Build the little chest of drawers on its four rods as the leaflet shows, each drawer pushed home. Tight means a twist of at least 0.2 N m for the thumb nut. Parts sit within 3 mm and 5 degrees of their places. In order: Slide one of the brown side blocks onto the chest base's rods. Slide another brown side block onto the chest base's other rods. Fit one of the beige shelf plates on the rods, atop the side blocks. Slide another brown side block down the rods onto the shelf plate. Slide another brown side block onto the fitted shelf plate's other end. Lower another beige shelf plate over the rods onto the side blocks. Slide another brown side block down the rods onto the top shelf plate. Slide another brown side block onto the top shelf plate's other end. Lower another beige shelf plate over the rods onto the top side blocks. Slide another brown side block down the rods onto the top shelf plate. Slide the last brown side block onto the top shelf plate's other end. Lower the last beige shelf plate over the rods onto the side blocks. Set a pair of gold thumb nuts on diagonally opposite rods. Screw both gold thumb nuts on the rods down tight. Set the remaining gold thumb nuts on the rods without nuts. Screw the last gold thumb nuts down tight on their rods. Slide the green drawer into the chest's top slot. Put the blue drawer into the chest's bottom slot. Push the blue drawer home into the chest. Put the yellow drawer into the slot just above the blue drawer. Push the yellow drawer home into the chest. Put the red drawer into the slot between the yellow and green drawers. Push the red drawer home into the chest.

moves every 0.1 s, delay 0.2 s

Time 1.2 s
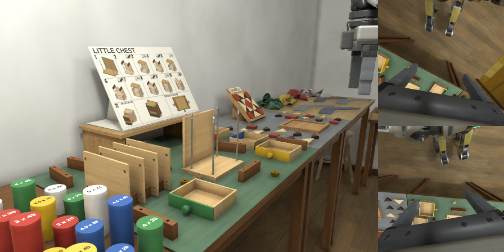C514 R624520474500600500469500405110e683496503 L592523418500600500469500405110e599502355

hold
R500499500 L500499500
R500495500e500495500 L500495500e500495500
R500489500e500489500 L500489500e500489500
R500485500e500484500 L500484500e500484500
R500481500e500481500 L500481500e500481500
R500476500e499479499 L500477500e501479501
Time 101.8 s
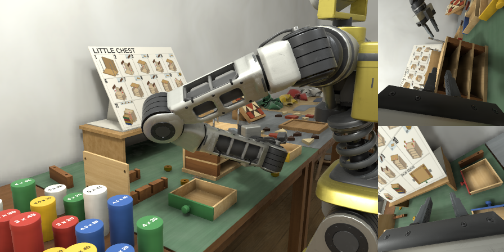C514 R530549558426564521554538575044e641507557 L532563480468499595502600501020e486535406

R488503540482527499500 L477502469500498499500e500495435
R486503546479532499500 L472502467501495497500e505492435
R485503547478534499500 L469503471501492495500e510492443
R485504548477534498500 L466503483502489488500e512496456
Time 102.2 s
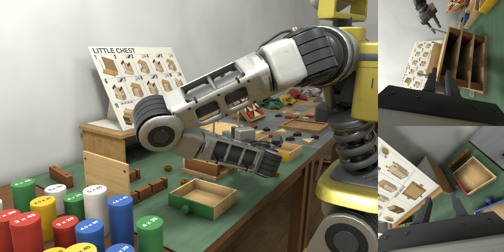C514 R525550572436571529575551542044e630506560 L524564468466500594503600501020e486533380

R486504547477534498500 L464502495504487480500e509498474
R487503543480532499500 L464501505506486476500
R488503538482529499500 L464500510506486476500
R490502530486523499500 L461495513506486475500
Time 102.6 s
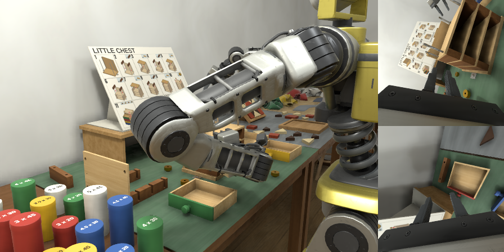C514 R518551593455584531583552481044e611505560 L509565462451505587525597508020e490531368

R493501521490516499500 L458490515506485473500
R497500512495509500500 L456483516506485472500
L457476514506485472500
R500500501500500500500 L461468509506484472500
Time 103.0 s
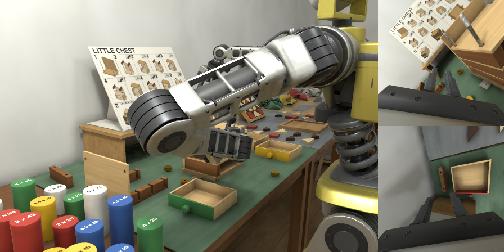C514 R514552604465590525572543446044e597505557 L488560469436521574560575530020e487526370

L466462503506484471500
L474460496506485471500e497467494
L483461488506485471500
L493466482506485472500
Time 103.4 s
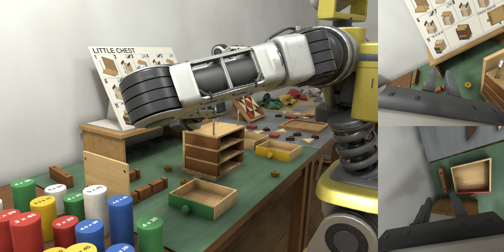C514 R514552604465590525572543446044e597505557 L474546471434539564574545550020e485513369

L500472480505486474500
L503481483504489479500
L504490488503493485500
L502496493501496492500
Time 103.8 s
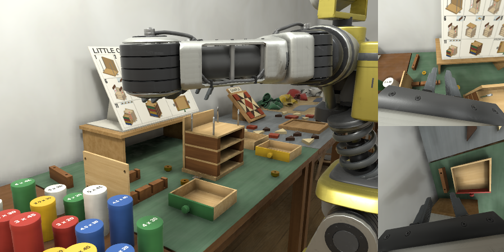C514 R514552604465590525572543446044e597505557 L471532464441559555573509568020e487505363

L501499497
hold
L500501500500500500500
hold
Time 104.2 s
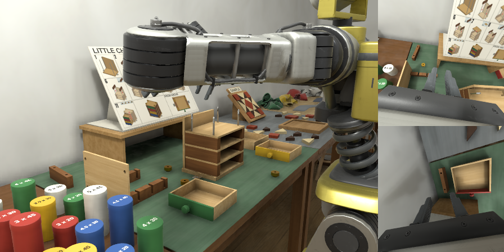C514 R514552604465590525572543446044e597505557 L472530461445564553569500572020e488504362

B505500500
B514500500
B521500500
B518500500
hold
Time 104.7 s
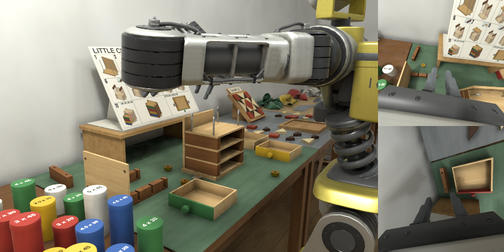C514 R511552607465590526572543446044e593505560 L470530463444564553569500572020e484504365

hold
hold
hold
hold
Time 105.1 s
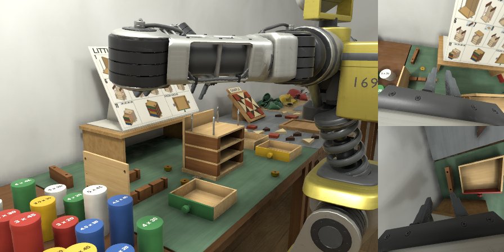C514 R508552609465590525572543446044e591505561 L467530465445564553569500572020e482504366

hold
hold
R500502500 L500502500
R500507500e500507500 L500507500e500507500
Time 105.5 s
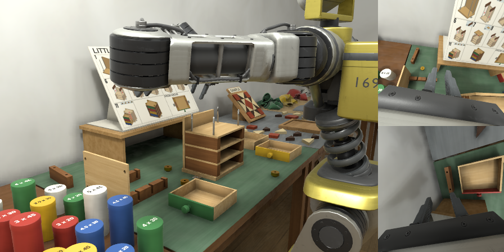C514 R508552609465590525572543446044e591505561 L467530465445564553569500572020e482504366

R500514500e500515500 L500514500e500515500
R500521500e500520500 L500521500e500520500
R500526500e500522500 L500526500e500522500
R500524500e500521500 L500523500e500521500
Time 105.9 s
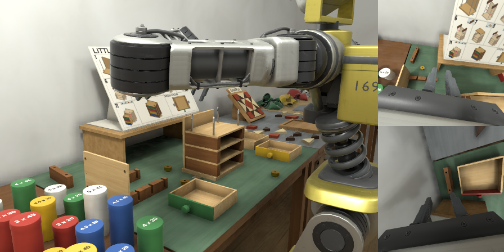C514 R508557609465590525572543446044e591511561 L467535465445564553569500572020e482510366

R500520500e500520500 L500519500e500519500
R500517500e500519500 L500518500e500518500
R500518500e500519500 L500519500e500519500
R500521500e500520500 L500520500e500521500
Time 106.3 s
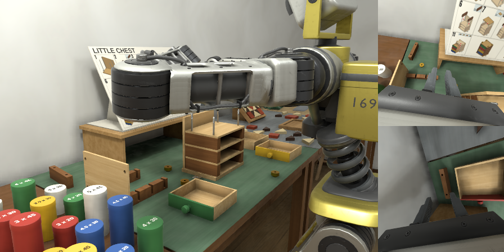C514 R508567609465590525572543446044e591520561 L467545465445564553569500572020e482519366

R500521500e500521500 L499520500e500521500
R500517500e500519500 L500517500e500519500
R500509500e500513500 L500509500e500514500
R500502500
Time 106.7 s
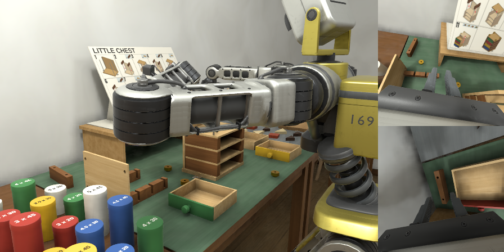C514 R508577609465590525572543446044e591529561 L467554465445564553569500572020e482527366

L500500500
hold
hold
hold
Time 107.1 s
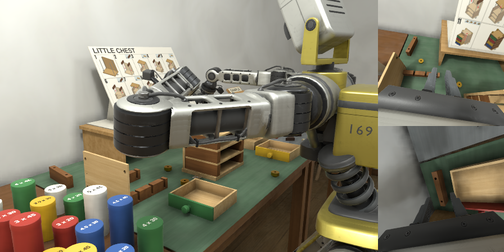C514 R508577609465590525572543446044e591530561 L467555465444564553569500572020e482529366

R497506502
R494512504
R491521506
R489527508501500500500
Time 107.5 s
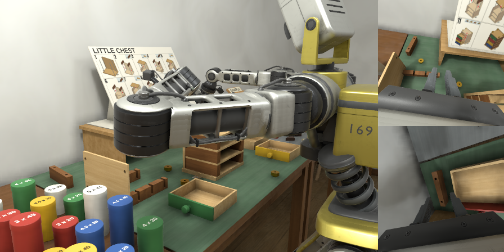C514 R507579609465590525572543446044e589531560 L467555465445564553569500572020e482529366

R488526508
R491522507
R495515504
R497508503
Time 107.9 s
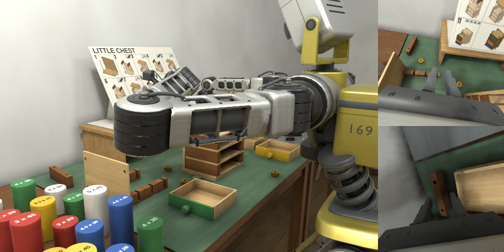C514 R503589612465590526572543446044e579536556 L467555465445564553569500572020e482529366

R499503501
hold
hold
R500500500500500500460
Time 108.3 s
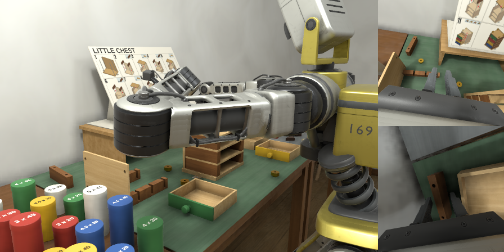C514 R502593613465590526572544446044e577537554 L467555465445564553569500572020e482529366

R500500500500500500460
R499500500500500500462
hold
hold
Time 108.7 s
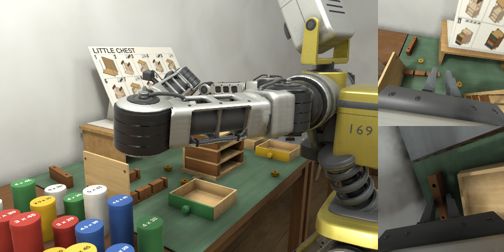C514 R502592613465590526572544446017e577537554 L467555465445564553569500572020e482529366

R500496500
R500493500
R501492501
R500494500
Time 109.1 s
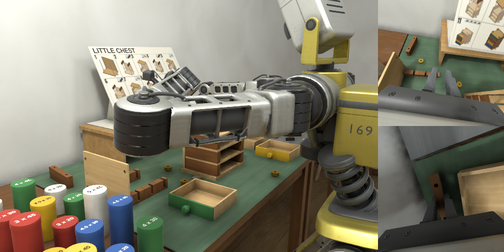C514 R501592613465590526572544446017e577537554 L467555465445564553569500572020e482529366

hold
hold
hold
hold
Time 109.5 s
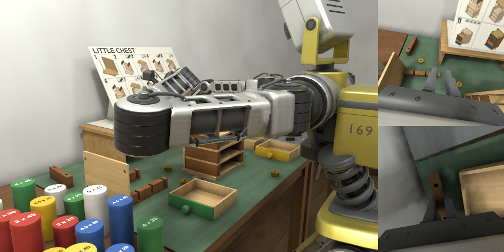C514 R502590613465590526572544446017e577536554 L467555465445564553569500572020e482529366

hold
hold
R499499500
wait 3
R501496500
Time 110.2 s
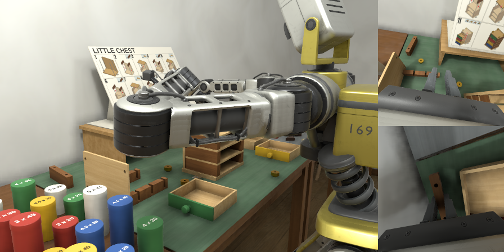C514 R501589613465590526572544446017e577536554 L467555465445564553569500572020e482529366

R504490500500499500500
R512482498500496499500
R522476494500492497500
R533473487500486495500e547486517
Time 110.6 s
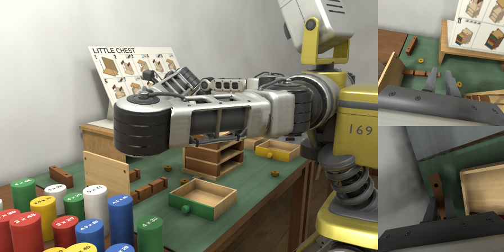C514 R504585613465590525574543448017e581534557 L467555465445564553569500572020e482529366

R540474479500482494500e554486516
R541476470500479493500e551489511
R538477463500478492500e544490506
R532476458500477492500e538489502
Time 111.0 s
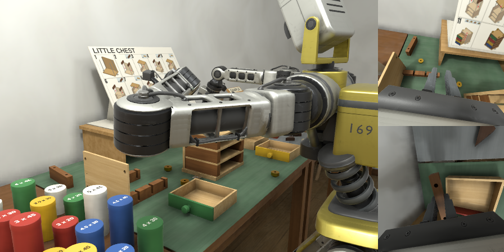C514 R520574605467593518588537469017e603529564 L467555465445564553569500572020e482529366

R529477454500477492500
R525477452500477492500
R521477451500476492500
R517477449500477492500
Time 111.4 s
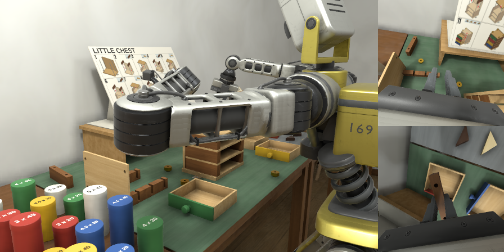C514 R533563586473596510596527502017e617525565 L467555465445564553569500572020e482529366

R513478447500478492500
R507478446500478493500e494488499
R502479445500479493500e487486499
R499480445500481493500e479486499
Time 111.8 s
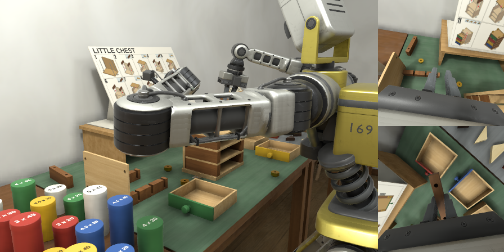C514 R539554563481598503592516534017e619521564 L467555465445564553569500572020e482529366

R496481445500481494500e474486498
R493482445500482494500e468484496
R491482446500483494500e463483493
R489484446500483494500e463476489
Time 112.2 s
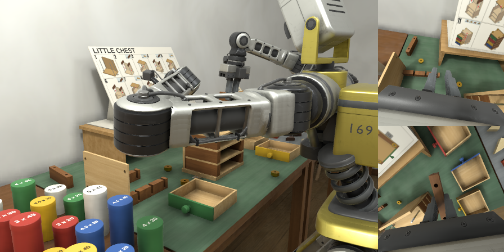C514 R539545539490600501580507559017e608514563 L467555465445564553569500572020e482529366

R488487448500484495500e464474485
R489493454500487496500e467482486
R491501464500490497500e472492488
R495505479499494498500e483498493
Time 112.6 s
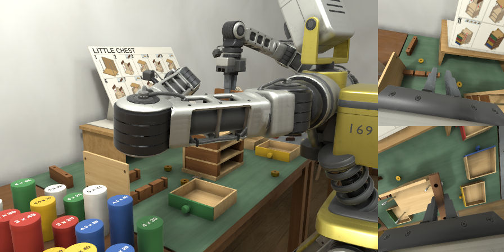C514 R534540515499600501563500578017e592505557 L467555465445564553569500572020e482529366

R498506491499497499500
R499504497
hold
hold
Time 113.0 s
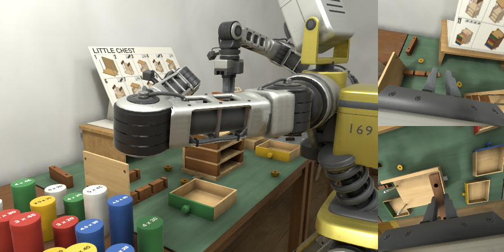C514 R533542511500600500560500580017e587504555 L467555465445564553569500572020e482529366

hold
R500503501501500500500
R500505501502500501500
R501505500
R501504500
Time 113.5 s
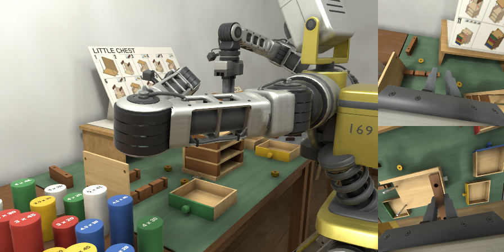C514 R533543511499600501560499580017e587505555 L467555465445564553569500572020e482529366

R500507500
R499511500
R500519500
R500525500
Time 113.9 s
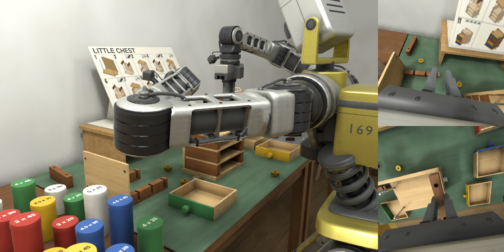C514 R533547511499600502560499580017e587506556 L467555465445564553569500572020e482529366

R500525500
R500520500
R500513500
R500506500500500500517
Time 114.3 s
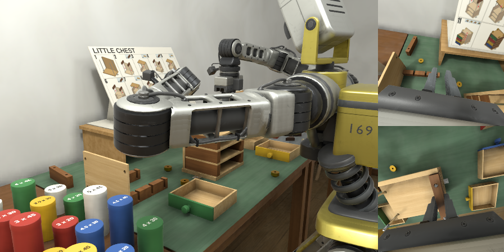C514 R533557511499600501560499580017e587512557 L467555465445564553569500572020e482529366

R500502500
hold
hold
hold
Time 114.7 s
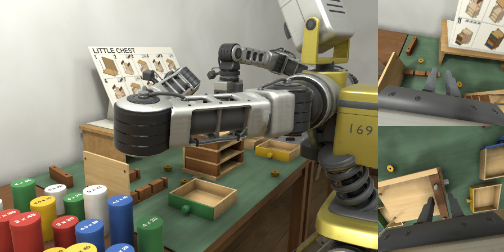C514 R533558511499600501560499580034e587513557 L467555465445564553569500572020e482529366

hold
R500493500e502493499 L500496500500500500524
R501485501 L500490500
R504476506 L500483500
R508471514 L500479500
R516472527 L500482500
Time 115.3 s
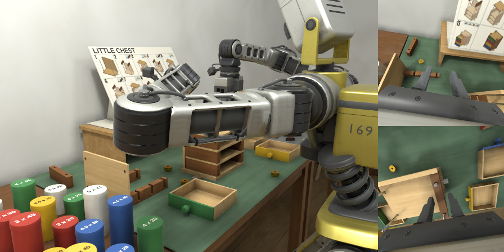C514 R534552512499600501560499580034e588509557 L467551465445564553569500572044e482528366

R523476539e538496509 L500487500
R528480547e547493507
R530482550e548496505
R530482551e545498502 L500500500
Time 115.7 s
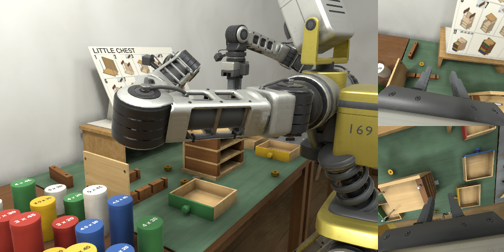C514 R543541528499600501560500580034e604506560 L467545465445564553569500572044e482526367

R530482551e540496498
R529483549e534498497
R527484545e527499496
R520488535e518497496
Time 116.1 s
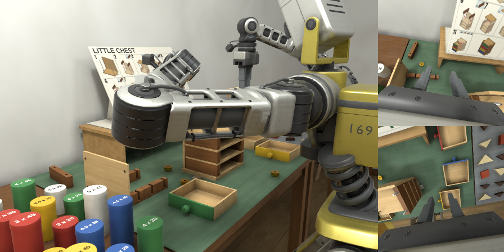C514 R555533550499600501560500580034e622506561 L467545465445564553569500572044e482526367

R513493522e510499498
R505497511e504499499
R501499503
hold
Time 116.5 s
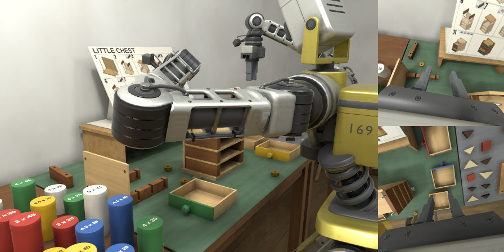C514 R562530561499600501560500580034e628505560 L467545465445564553569500572044e482526367

R500500500
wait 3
L499500500
hold
hold
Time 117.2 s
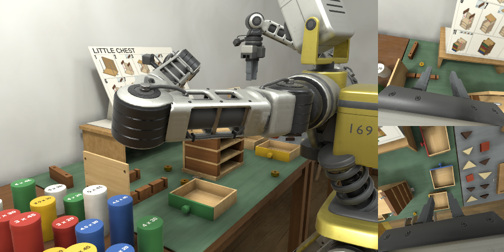C514 R562530561499600502560499580034e627505559 L467545465445564553569500572044e482526367

hold
B499500496
B498500483
B497500465
R502500500 L501500502 B496500450
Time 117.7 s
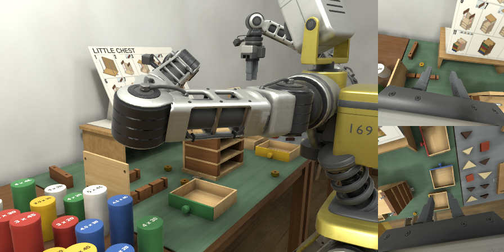C514 R563530561499600502561499580034e630505558 L467545466445564554570500571044e480526369

B495500441
B495500438
B495501442
B496501452
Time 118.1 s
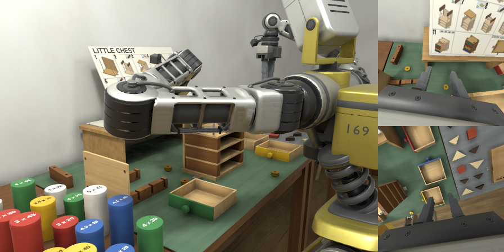C514 R584530563499600502572499569034e652505549 L475545485454564562580500559044e472526388

B497500467
B499500484
R498500501 L499500499
hold
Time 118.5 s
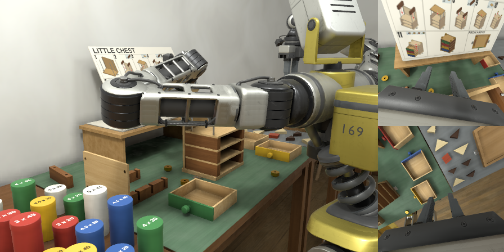C514 R602530562499600502581499559034e665505541 L483545499463564567588500548044e468526401

hold
hold
hold
hold
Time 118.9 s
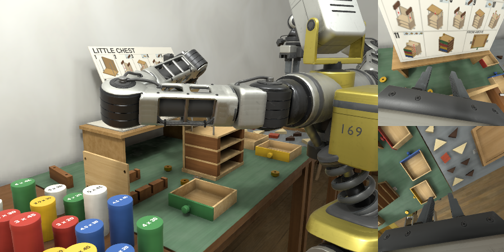C514 R601530562500600502581499559034e664505541 L482545498463564567587500548044e468526400

L495498498501496496500
L490495496501491490500
L481492494502484483500
L474489491503477477500
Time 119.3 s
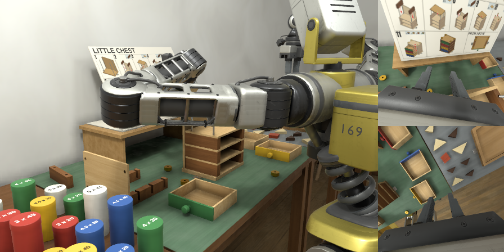C514 R601530562500600502581499559034e664505541 L480544497463566565584493554044e468525399

L470487489504472474500
L469487489504470473500
L469487489503469474500
L469486489503468475500
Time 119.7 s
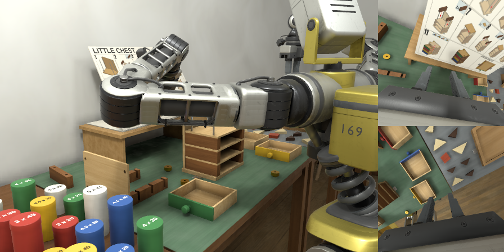C514 R601530562500600502581499559034e664505541 L466538492467577554541460582044e469524397

L469486489503467477500
L469486488502466478500
L469487488501466479500e499491512
L469487489501465481500e500488512
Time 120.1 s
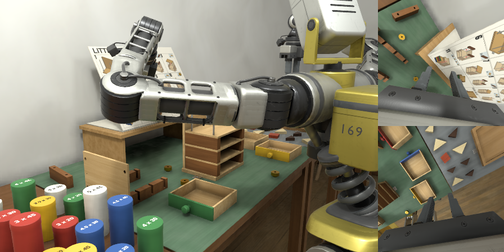C514 R601530562500600502581499559034e664505541 L454533487471585543488452587044e468522401

L469488488500464482500
L469491488500463483500
L470504489499463485500
L470520489499463487500
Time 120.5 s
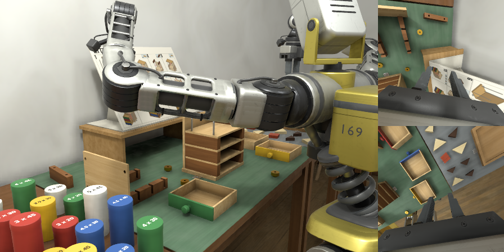C514 R601530562500600502581499559034e664505541 L439528481478593529427465558044e468518407

L470535489498463488500
L471544489498464489500
L471548489497464491500
L470549488497463493500
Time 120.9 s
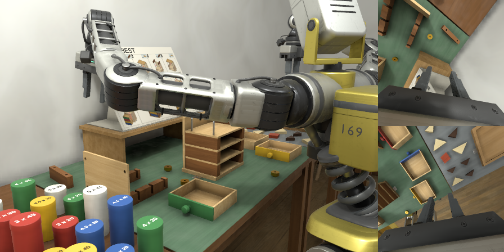C514 R601530562500600502581499559034e664505541 L428541477483597516403480516044e467521411

L471548489496463494500e500508512
L472548489496463494500e500508519
L473545490496464496500
L474542491495467497500
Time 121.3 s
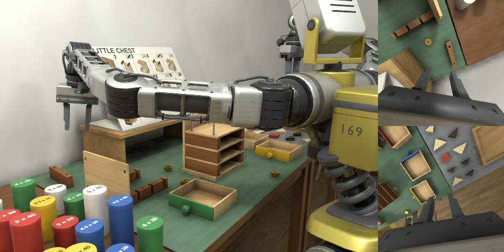C514 R601530562500600502581499559034e664505541 L415563471489599503408491462044e467525417

L480531493496475499500
L488520496498484500500
L494509498499492500500
hold
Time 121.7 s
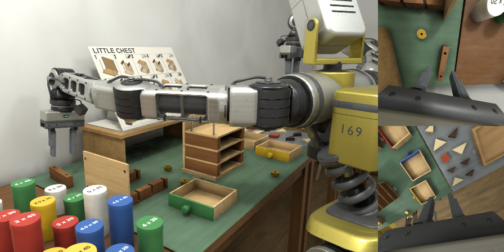C514 R601530562500600502581499559034e664505541 L406577468493600493430490430044e469529430

hold
hold
L500506500
L500513501
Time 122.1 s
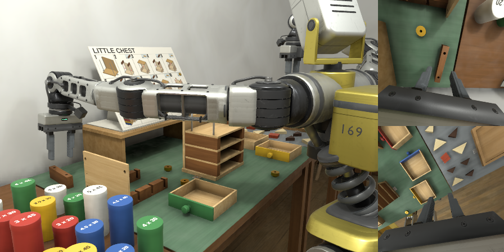C514 R601530562500600502581499559034e664505541 L406578468493600493431490428044e469529431

L499523501
L499529501
L500529500
L500524500
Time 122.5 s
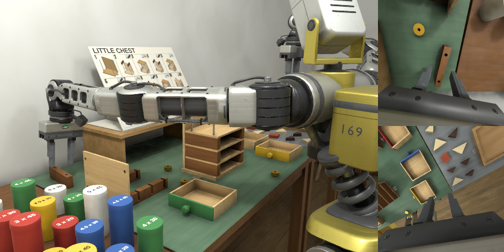C514 R601530562500600502581499559034e664505541 L406589468493600493431490428044e469533432

L500516500
L500508500
L500503500
hold
